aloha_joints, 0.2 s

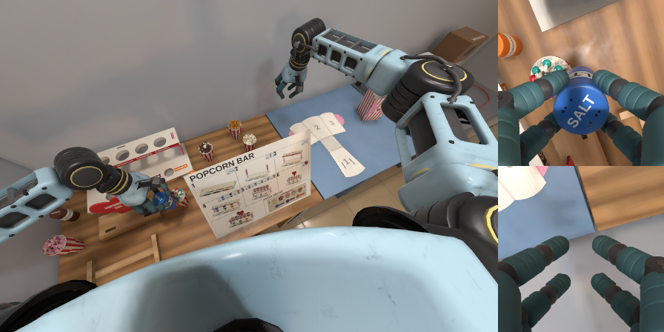R joints 86 39 -91 63 -98 72 122, 648 -290 239, 26 -1 -97, 11 99 2, 17, tips 19 -17 131, 19 17 131, -19 17 131, -19 -17 131. L joints 32 76 -50 134 80 -76 42, 326 216 183, -4 -25 -97, -98 18 0, 17, tips 19 16 130, 19 -17 130, -19 -18 131, -19 18 131. Torso joints 804. Base. Head -13 62. Camera 117 -14 685, 46 -11 -88, -22 -97 0
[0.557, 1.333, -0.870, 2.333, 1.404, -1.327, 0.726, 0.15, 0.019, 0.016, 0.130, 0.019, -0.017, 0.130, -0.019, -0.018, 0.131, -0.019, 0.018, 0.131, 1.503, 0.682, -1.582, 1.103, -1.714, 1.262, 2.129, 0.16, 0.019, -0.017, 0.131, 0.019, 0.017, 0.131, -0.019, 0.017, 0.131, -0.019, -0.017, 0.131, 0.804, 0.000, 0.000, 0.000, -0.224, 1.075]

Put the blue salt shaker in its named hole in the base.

[0.587, 1.364, -0.806, 2.182, 1.458, -1.300, 0.916, 0.02, 0.019, 0.006, 0.126, 0.019, -0.001, 0.124, -0.019, 0.000, 0.123, -0.019, 0.000, 0.123, 1.503, 0.682, -1.582, 1.105, -1.715, 1.262, 2.130, 0.16, 0.019, -0.017, 0.132, 0.019, 0.017, 0.131, -0.019, 0.017, 0.131, -0.019, -0.017, 0.131, 0.804, 0.000, 0.000, 0.000, -0.224, 1.075]
